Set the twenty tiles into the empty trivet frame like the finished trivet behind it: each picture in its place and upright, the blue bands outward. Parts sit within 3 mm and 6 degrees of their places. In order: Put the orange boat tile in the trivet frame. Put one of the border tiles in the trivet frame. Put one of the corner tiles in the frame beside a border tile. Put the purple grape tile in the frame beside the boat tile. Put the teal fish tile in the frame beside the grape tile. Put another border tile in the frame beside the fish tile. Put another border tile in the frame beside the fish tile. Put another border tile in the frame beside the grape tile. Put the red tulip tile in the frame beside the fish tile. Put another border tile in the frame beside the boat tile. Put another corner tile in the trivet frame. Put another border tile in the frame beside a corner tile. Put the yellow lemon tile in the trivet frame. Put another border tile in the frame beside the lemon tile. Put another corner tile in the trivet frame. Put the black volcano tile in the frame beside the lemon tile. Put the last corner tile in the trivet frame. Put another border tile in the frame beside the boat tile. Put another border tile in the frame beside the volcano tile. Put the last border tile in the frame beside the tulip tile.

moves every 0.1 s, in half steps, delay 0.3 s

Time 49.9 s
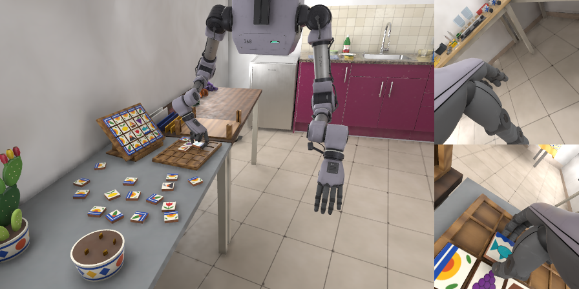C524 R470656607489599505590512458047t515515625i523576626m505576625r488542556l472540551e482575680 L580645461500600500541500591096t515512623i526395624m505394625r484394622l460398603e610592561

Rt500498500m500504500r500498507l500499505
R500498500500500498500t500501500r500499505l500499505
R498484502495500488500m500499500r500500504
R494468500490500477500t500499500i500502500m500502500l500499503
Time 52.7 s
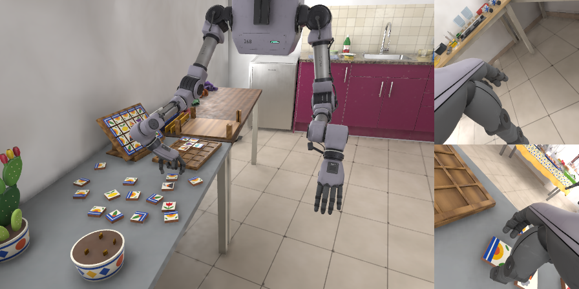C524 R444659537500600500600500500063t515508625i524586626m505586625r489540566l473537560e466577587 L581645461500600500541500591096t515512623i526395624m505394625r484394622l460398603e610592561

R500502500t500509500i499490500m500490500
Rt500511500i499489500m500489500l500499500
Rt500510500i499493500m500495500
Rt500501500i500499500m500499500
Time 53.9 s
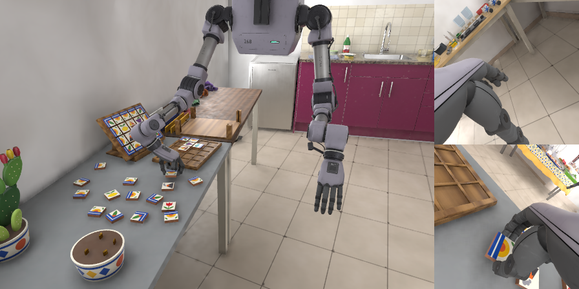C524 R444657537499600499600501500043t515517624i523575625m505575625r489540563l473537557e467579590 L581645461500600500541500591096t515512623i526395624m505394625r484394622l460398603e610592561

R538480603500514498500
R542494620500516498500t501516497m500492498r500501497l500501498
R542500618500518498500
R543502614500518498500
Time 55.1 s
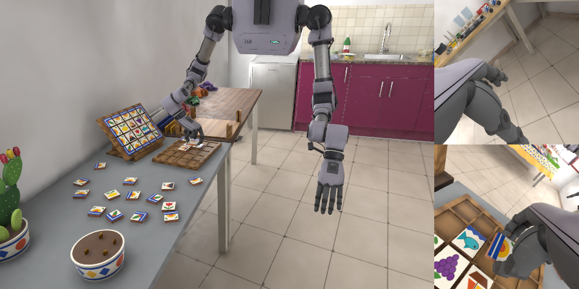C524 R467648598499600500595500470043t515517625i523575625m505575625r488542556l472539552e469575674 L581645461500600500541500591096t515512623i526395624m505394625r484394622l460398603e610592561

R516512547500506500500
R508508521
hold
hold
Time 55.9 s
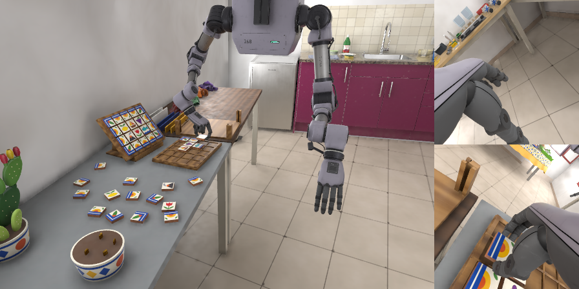C524 R475651620499600499591500459043t515517625i523575625m505575625r488543556l472540551e469558692 L581645461500600500541500591096t515512623i526395624m505394625r484394622l460398603e610592561

R504516498
R496510502
Rt500499500i500501500m500501500
Rt500498500i500503500m500503500
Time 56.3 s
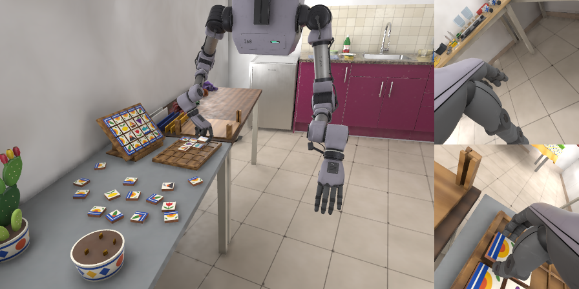C524 R477655620490599505591511460045t515515625i523576626m505575626r488543556l472540551e482566690 L581645461500600500541500591096t515512623i526395624m505394625r484394622l460398603e610592561

Rt500494500i501506500m500507500r500499502l500499502
Rt500496500i501506500r500498506l500499504
Rr500497507l501498505
R500498500498500498500r500498507l500499505
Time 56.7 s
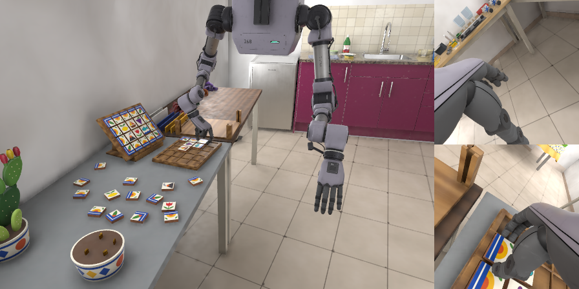C524 R476656620489599505591512460048t515514625i523577626m505577626r488543556l472540551e483567689 L581645461500600500541500591096t515512623i526395624m505394625r484394622l460398603e610592561

R498484500495500488500r500499505l500499504
R494470500492502479500t500499500i500502500m500502500r500500503l500500503
R485464491493506483500t500496500i500504500m500504500
R478468476497510494500
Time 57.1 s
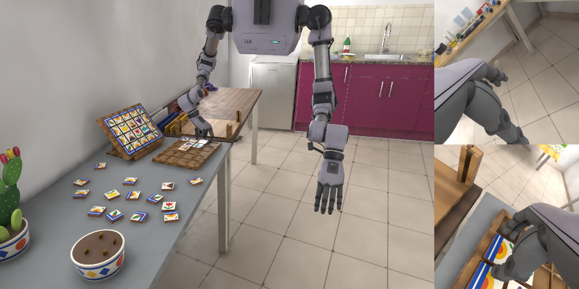C524 R476656620490599505591511460058t515510625i524583626m505583626r489540563l473538556e483566690 L581645461500600500541500591096t515512623i526395624m505394625r484394622l460398603e610592561

R462476453498520498500
R442482429500528500500
R423490411500536500500
R420498403498540500500r500500501
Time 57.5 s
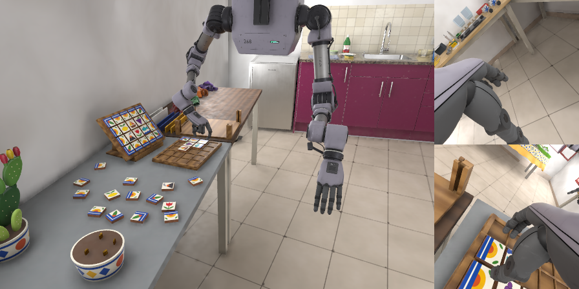C524 R474649617500600501590500456064t514507625i524586626m505586626r489540565l473538559e467558691 L580645461500600500541500591096t515512623i526395624m505394625r484394622l460398603e609592561

R416500399498542500500
R416500401500542500500
R414500399500542502500
R416500399500540502500
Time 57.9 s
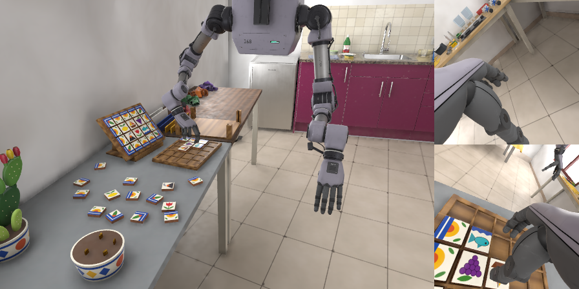C524 R458647599501600500575500434066t514506625i524587626m505587626r489540566l473538559e458562682 L581645461500600500541500591096t515512623i526395624m505394625r484394622l460398603e610592561

R416500399500542502500
R416502401500542502500
R414502399500542502500
R416502399500542502500
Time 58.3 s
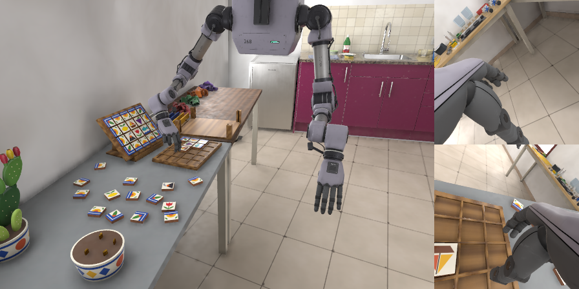C524 R439647577501600500551500414066t514506625i524587626m505587626r489540566l473538559e457574665 L581645461500600500541500591096t515512623i526395624m505394625r484394622l460398603e609592561

R414504397500542502500
R416508401500540504500
R421516407500538504500
R434522420502534502500
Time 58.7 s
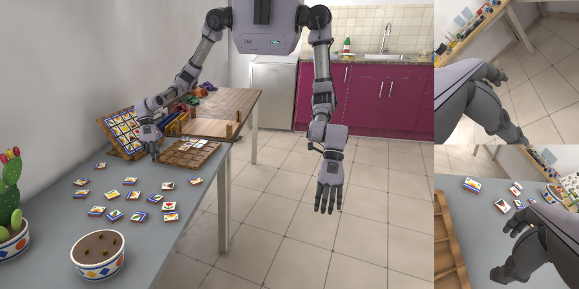C524 R421647555502600500522500402066t514506625i524587626m505587626r489540566l473538559e457583643 L581645461500600500541500591096t515512623i526395624m505394625r484394622l460398603e610592561

R451524440502526502500
R469520461500516504500
R485516485
R498508498
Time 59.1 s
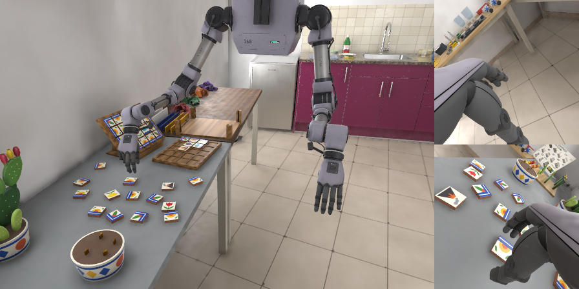C524 R403650535502600500493500400066t514506625i524587626m505587626r489540566l473538559e456582616 L581645461500600500541500591096t515512623i526395624m505394625r484394622l460398603e609592561

hold
hold
hold
hold
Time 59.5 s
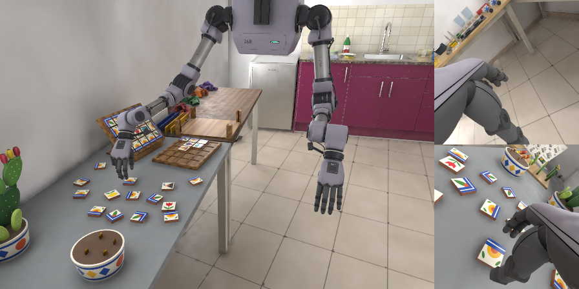C524 R399653530500600500486500401066t514506625i524587626m505587626r489540566l473538559e456580607 L581645461500600500541500591096t515512623i526395624m505394625r484394622l460398603e610592561

R502528498t501502500i500497500m500497500
R504552498i500499500m500499500
R504546498t501507500i500497500m500496499r500500498l500500499
R500526500t500501500m500498500r500500499l500500501
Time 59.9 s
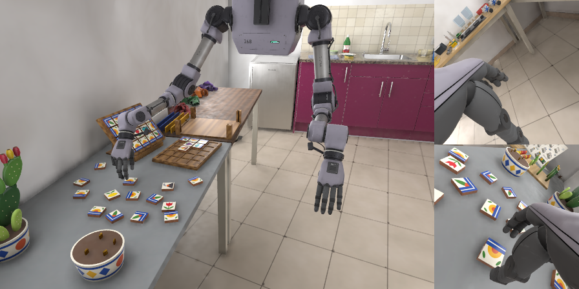C524 R399653530500600500486500401066t514506625i524587626m505587626r489540566l473538559e456580607 L581645461500600500541500591096t515512623i526395624m505394625r484394622l460398603e610592561

R500514500t500504500i500495500m500494500
R500508500t500505500i499492500m500492500r500500501l500500501
Rt500509500i499490500m500490500
Rt500511500i499489500m500489500
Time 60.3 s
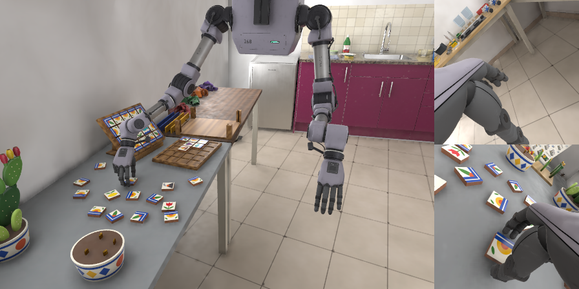C524 R400662530500600500486500401058t515510625i524584626m505583625r489540565l473538559e456578601 L581645461500600500541500591096t515512623i526395624m505394625r484394622l460398603e610592561

Rt500511500i499495500m500495500
Rt500503499i500498499m500499499
R500498500t501508498i500497499m500497498r500500498l500500498
R500484500t501514497i500493498m500494497r500500497
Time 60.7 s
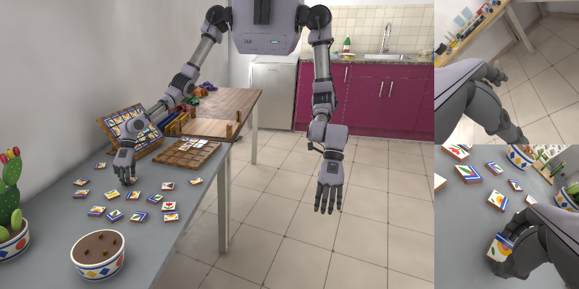C524 R400663529500600500486500401044t515515625i523574626m505574626r489540566l473538560e456578600 L581645461500600500541500591096t515512623i526395624m505394625r484394622l460398603e610592561

R500468500m500493498l500500497
R503462506502498500500t501515498i499491499m500492499r500500497
R513460511502494500500r500500497l500500498
R530452527500486500500l500500498
R551446544500476500500m500493498r500500497l500500498
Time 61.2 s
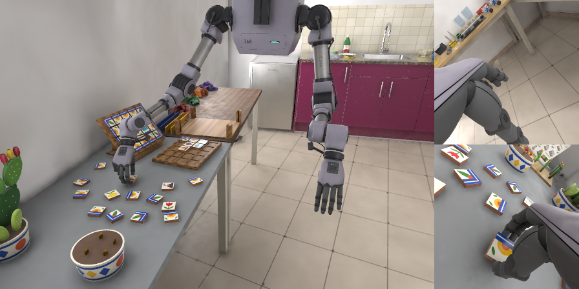C524 R400659530500600500486500401043t515516624i523574625m505574625r489540564l473538558e456579603 L581645461500600500541500591096t515512623i526395624m505394625r484394622l460398603e610592561

R573464566500468498500
R590486580500460498500r500501497l500501498
R595498584500456498500
R595500584500456498500
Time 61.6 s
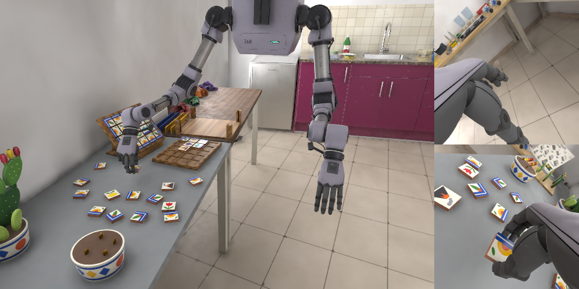C524 R406649535499600501496501400043t515516624i523574626m505574626r489540560l473538555e458584618 L581645461500600500541500591096t515512623i526395624m505394625r484394622l460398603e610592561

R595500584500456496500i499493499r500501498l500501498
R595502584500458496500
R597502586500456498500
R597502586500456498500
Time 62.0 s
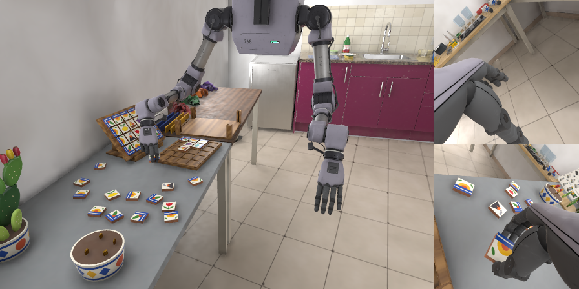C524 R427646553499600501527501404043t515516624i523574626m505574625r488541558l473539553e462585642 L581645461500600500541500591096t515512623i526395624m505394625r484394622l460398603e610592561

R595502586500454498500
R595502584500456498500
R597504584500456498500
R597508584500456496500
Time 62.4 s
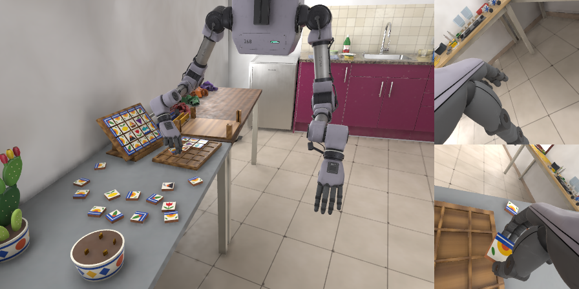C524 R447647571499600501556501417043t515516624i523574626m505574625r488542556l472540552e466581661 L581645461500600500541500591096t515512623i526395624m505394625r484394622l460398603e610592561

R590512580500460498500
R575514566500466498500
R558516551502472498500
R539514533502482498500
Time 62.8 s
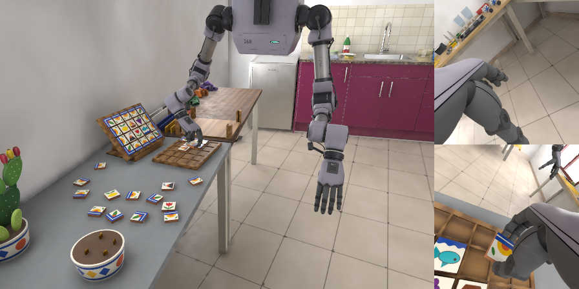C524 R469647590500600500580500440043t515516624i523574626m505574625r488542556l472540552e475577674 L581645461500600500541500591096t515512623i526395624m505394625r484394622l460398603e610592561

R519508516500492498500
R504502504500498500500
hold
hold
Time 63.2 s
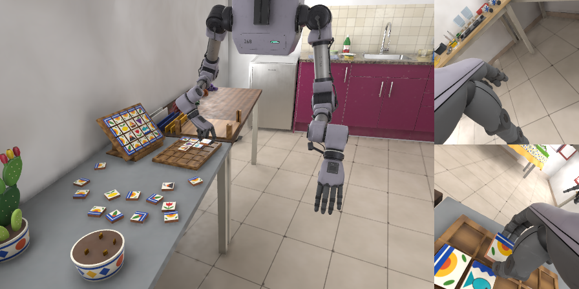C524 R482650601500600500591500458043t515516624i523574626m505574625r488542556l472540552e487577679 L581645461500600500541500591096t515512623i526395624m505394625r484394622l460398603e610592561

hold
hold
R506518499505498512500t501508499i500496499m500496499r500501500
R510532497508496523500t500501500i500499500m500499500r500500501
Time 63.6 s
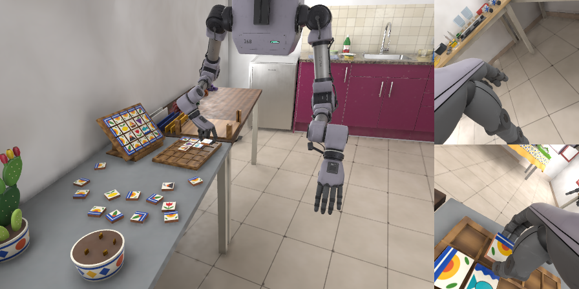C524 R482650602500600500591500459043t515516624i523574626m505574625r488542556l472540552e488577679 L581645461500600500541500591096t515512623i526395624m505394625r484394622l460398603e610592561

R512528495507496515500t500499500i500501500m500501500r500499500
R504518498503498506500r500499500
R496508502
R500504502t500499500i500501500m500501500
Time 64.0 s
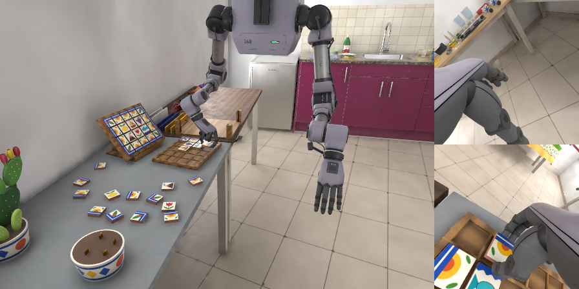C524 R484655601491600504591510460045t515514624i523575626m505574626r488542556l472540552e497581675 L581645461500600500541500591096t515512623i526395624m505394625r484394622l460398603e609592561

R502502500t500496500i500505500m500505500
Rt500493500i501509500m500509500r500499504l500499503
Rt500496500i501511500m500507500r500499505l500499505
Rt500499500m500505500r500500507
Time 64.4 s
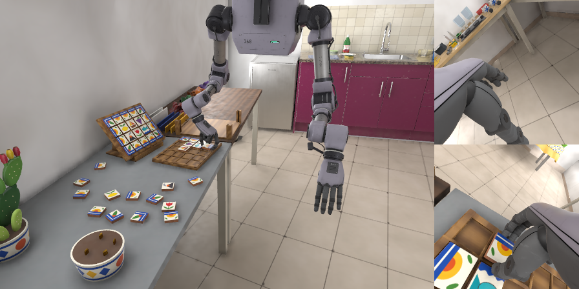C524 R483657601489599505591512461047t515513624i523575626m505576626r488541556l472540552e501582673 L581645461500600500541500591096t515512623i526395624m505394625r484394622l460398603e610592561

Rt500502500m500503499r500499506l500499504
R500500500i500499500m500503500r500500505l500499503
R498488500497500490500i500497500m500503500
R496470500492500479500t500498500i500499500m500503500l500500502
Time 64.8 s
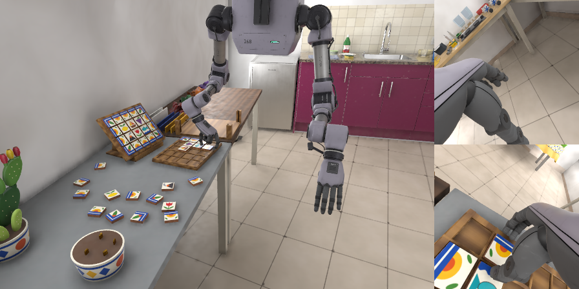C524 R483656601489599505591512461060t515509624i524586626m505582625r489541562l473539556e501582673 L581645461500600500541500591096t515512623i526395624m505394625r484394622l460398603e610592561

R491462489493502483500t500496500i500502500l500500501
R492466473497506492500
R493474439498514498500
R485480408500520500500
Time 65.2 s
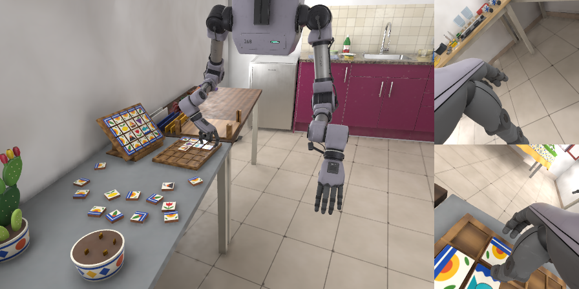C524 R483652601498600501592502461061t515510624i524585626m505586625r489540566l473538559e494580676 L581645461500600500541500591096t515512623i526395624m505394625r484394622l460398603e610592561

R479490386500524500500
R478498374500528500500
R477500368500530500500
R477500370500528500500
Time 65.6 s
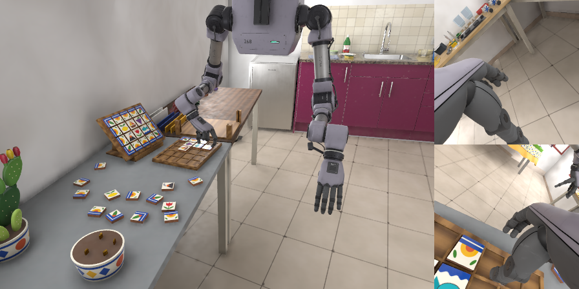C524 R480647586500600500587500450065t515507624i524587626m505587625r489540566l473538559e491584669 L581645461500600500541500591096t515512623i526395624m505394625r484394622l460398603e610592561

R477502370498528502500
R478506372498528502500
R480512382500526502500
R480518396500524502500
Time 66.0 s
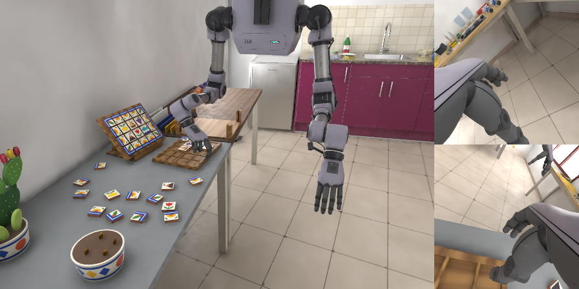C524 R475647557501600501574500432065t515507624i524587626m505587625r489540566l473538559e495593642 L581645461500600500541500591096t515512623i526395624m505394625r484394622l460398603e610592561

R486522423498518502500
R492522449498512502500
R494516475
hold
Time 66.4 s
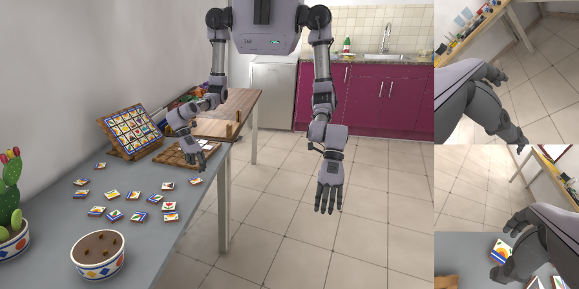C524 R471650532501600501560500420065t515507624i524587626m505587625r489540566l473538559e496594618 L581645461500600500541500591096t515512623i526395624m505394625r484394622l460398603e609592561

hold
hold
R502528502t500502500m500499500
R502552502t500505500i500496500m500495500
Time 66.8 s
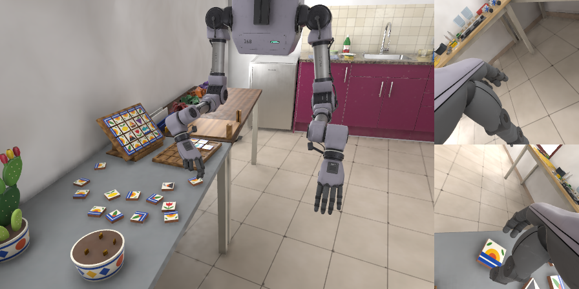C524 R470653527500600500557500418065t515507624i524587626m505587625r489540566l473538559e495593612 L581645461500600500541500591096t515512623i526395624m505394625r484394622l460398603e610592561

R502546504
R500526502t500505500i500495500m500495500
R498514500t500507500i499493500m500494500
R498508498500502500500t500509500i499491500m500491500
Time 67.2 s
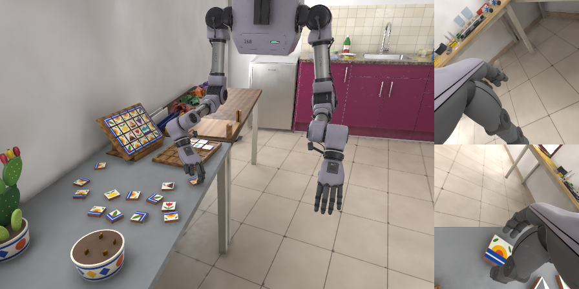C524 R470660527500600500557500418060t515509624i524585626m505584625r489540566l473538559e495593612 L581645461500600500541500591096t515512623i526395624m505394625r484394622l460398603e610592561

R500502500t500511500i499489500m500489500
Rt500499500i500499500m500499500
Rt500505499i500499499m500500499r500500499l500500499
Rt501511498i500497499m500498499r500500497l500500497
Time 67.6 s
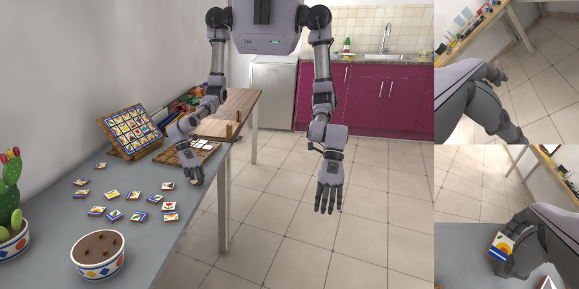C524 R470663527500600500556500417046t515517625i523578626m505577625r489540566l473538559e494593611 L581645461500600500541500591096t515512623i526395624m505394625r484394622l460398603e610592561

R500498500t501515498i500495499m500495499
R500484500t501512498i500494499m500494499r500500497
R500468500t501514498i499491499m500491498r500500497l500500498
R500460506500498500500l500500498
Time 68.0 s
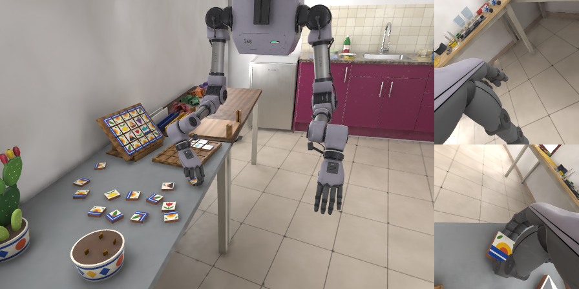C524 R470663527500600500556500417044t515518624i523577625m505577625r489540564l473538558e495593611 L581645461500600500541500591096t515512623i526395624m505394625r484394622l460398603e610592561

R497458516500496500500r500500497l500500498
R489452539500492500500r500501497l500500498
R481448565500488500500
R470464594500484500500m500493498r500501497l500501498
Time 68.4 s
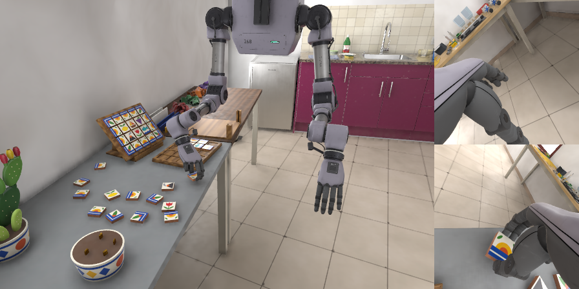C524 R470656528500600500557500418043t515518624i523576625m505576625r489540561l473538555e495593613 L581645461500600500541500591096t515512623i526395624m505394625r484394622l460398603e610592561

R467486614500482498500
R466498624500480498500
R464500621502478498500r500501499l500501498
R464502619502478498500
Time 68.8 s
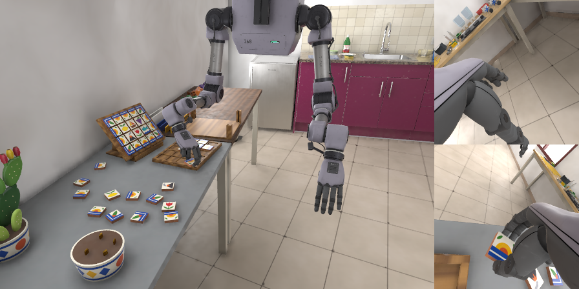C524 R465647544499600499564500424043t515518624i523576625m505576625r488542557l473538553e491594626 L581645461500600500541500591096t515512623i526395624m505394625r484394622l460398603e610592561

R464502619500478500500
R466502622500478500500
R466502620500480498500
R464504619500480498500
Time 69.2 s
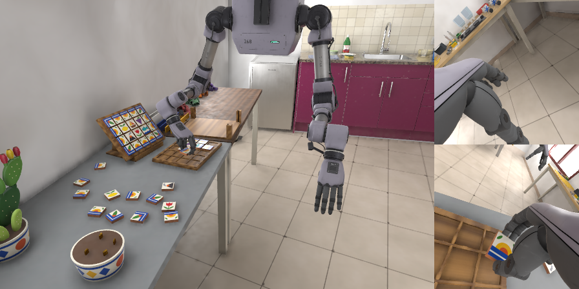C524 R458647571500600500576500435043t515518624i523576625m505576625r488542556l472539551e474587653 L581645461500600500541500591096t515512623i526395624m505394625r484394622l460398603e610592561

R464506617500480500500
R469510612500480500500
R474512596502482500500
R480514571502488500500
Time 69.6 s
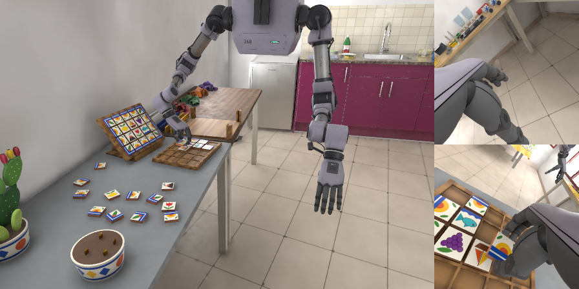C524 R450648598500600500585500448043t515518624i523576625m505576625r488543556l472539551e455567674 L581645461500600500541500591096t515512623i526395624m505394625r484394622l460398603e610592561

R486512547500492498500
R492508521
R497502508
hold
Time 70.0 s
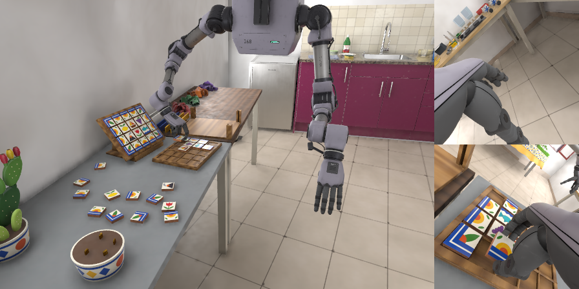C524 R445650617500600500591500458043t515518624i523576625m505576625r488543556l472539551e444549680 L581645461500600500541500591096t515512623i526395624m505394625r484394622l460398603e610592561

hold
R498516502497498490500t501511498i500495499m500495499l500501500
R498528502492498479500t500504500i500498500m500498500
R500524500493500483500t500499500i500501500m500501500l500499500
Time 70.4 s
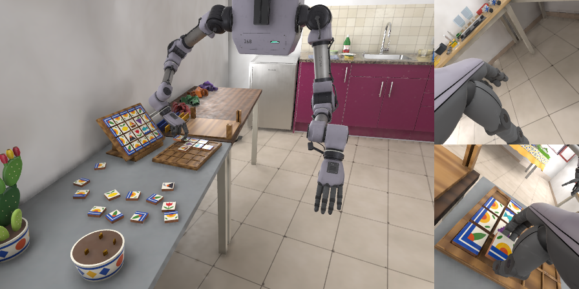C524 R444651619500600500591500459043t515518624i523576625m505576625r488543556l472539551e443548680 L581645461500600500541500591096t515512623i526395624m505394625r484394622l460398603e610592561

R500516500l500499500
R500510500500500500500
Rt501500500i500501500m500501500
R498502500t500498500i500503500m500503500
